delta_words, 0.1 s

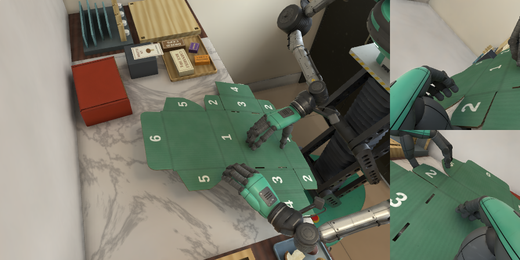R 231 756 530, -31 90 -31, -87 -40 -29, 96, tips 16 -16 122, 21 106 124, 4 104 125, -13 107 122, -28 104 102. L 117 712 381, -52 68 52, 38 73 -57, 57, tips 15 -11 124, 21 -83 125, 4 -83 125, -12 -83 122, -27 -85 109. Base. Camera 779, 0 79 62, 100 0 0

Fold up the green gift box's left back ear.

R left 5 down 8 tipaway 2 tipright 4 close 5t499507502i500500500m501500500r500500500l500500500 L right 6 up 16 away 4 tipnear 1 cw 2 tipright 1 close 2t500499500i500502500m500501500r500501500l500501500 B500500500
